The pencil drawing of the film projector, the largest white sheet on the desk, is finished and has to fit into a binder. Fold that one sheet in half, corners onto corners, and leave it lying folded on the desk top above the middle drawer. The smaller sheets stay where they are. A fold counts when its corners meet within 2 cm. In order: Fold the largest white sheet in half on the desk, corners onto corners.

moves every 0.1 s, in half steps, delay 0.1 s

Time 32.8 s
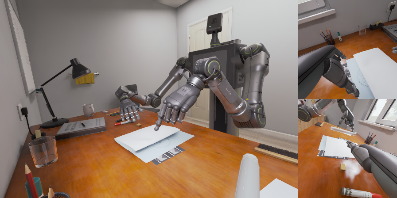C510 R477570452530593480517474405034t566624589i531667620m505683621r479672616l453646601e508557542 L520548377479594527577500563082t518513647i518378649m507448588r488452579l475453571e613555398

R482438551
R484452542
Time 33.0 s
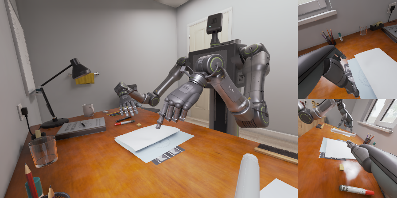C510 R476564457530593480517474405034t566624589i531667620m505683621r479672616l453646601e505555546 L521547376479594527577499563082t518513647i518378649m507448588r488452579l475453571e613554396

R492470527
hold
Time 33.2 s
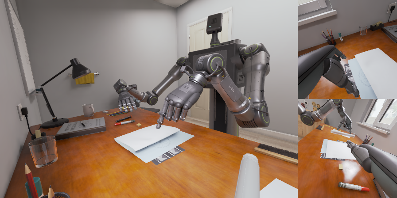C510 R474560461530593480517474405034t566624589i531667620m505683621r479672616l453646601e503553549 L521547376479594527577499563082t518513647i518378649m507448588r488452579l475453571e613554395

hold
hold
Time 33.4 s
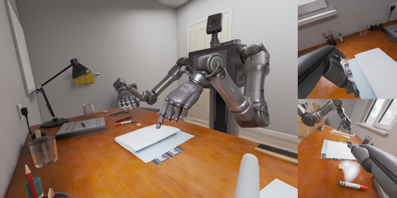C510 R474558462530593480517474405034t566624589i531667620m505683621r479672616l453646601e502552550 L521547376479594527577499563082t518513647i518378649m507448588r488452579l475453571e613554395

hold
hold
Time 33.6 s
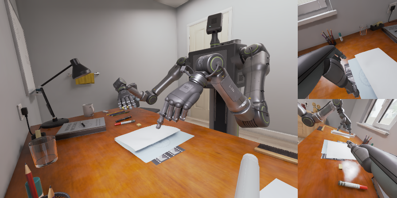C510 R474558462530593480517475405034t566624589i531667620m505683621r479672616l453646601e502552550 L521547375479594527577499563082t518513647i518378649m507448588r488452579l475453571e613554395

hold
hold
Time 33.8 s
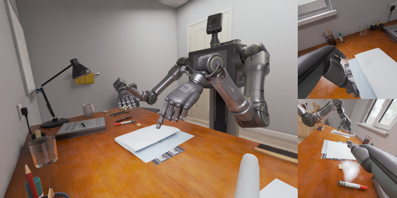C510 R474558462530593481517475405034t566624589i531667620m505683621r479672616l453646601e502552550 L521547376479594527577499563082t518513647i518378649m507448588r488452579l475453571e613554395

hold
hold
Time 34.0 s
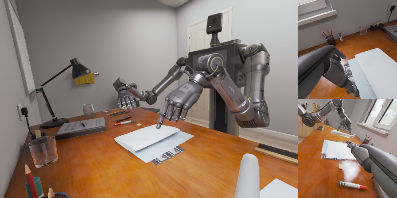C510 R473558462530593481517475405034t566624589i531667620m505683621r479672616l453646601e502552550 L521547376479594527577499563082t518513647i518378649m507448588r488452579l475453571e613554395

hold
hold
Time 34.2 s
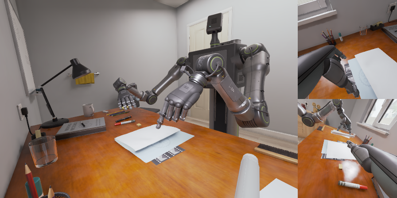C510 R473558462530593481517475405034t566624589i531667620m505683621r479672616l453646601e502552550 L521547376479594527577499563082t518513647i518378649m507448588r488452579l475453571e613554396

done
